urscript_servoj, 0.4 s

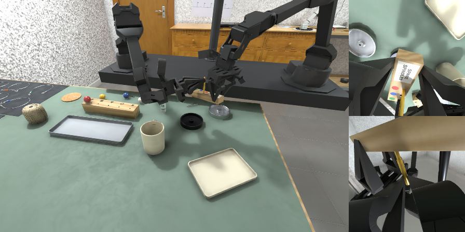R joints 36 54 80 108 93 -145, 377 -3 213, -41 87 26, -91 -38 -17, 6. L joints 48 35 71 7 67 -76, 401 58 167, 0 -17 -99, 85 -51 9, 35. Camera 913 41 443, -78 -21 -59, -26 97 0
servoj([0.6251, 0.9434, 1.3936, 1.8893, 1.6206, -2.5295]) # right
rq_move(233) # right
servoj([0.8386, 0.6106, 1.2443, 0.1194, 1.1629, -1.3204]) # left
rq_move(118) # left

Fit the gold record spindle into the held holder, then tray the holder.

servoj([0.6249, 0.9468, 1.3934, 1.8894, 1.6204, -2.5182]) # right
rq_move(252) # right
servoj([0.8399, 0.6107, 1.2443, 0.1189, 1.1616, -1.3275]) # left
rq_move(137) # left
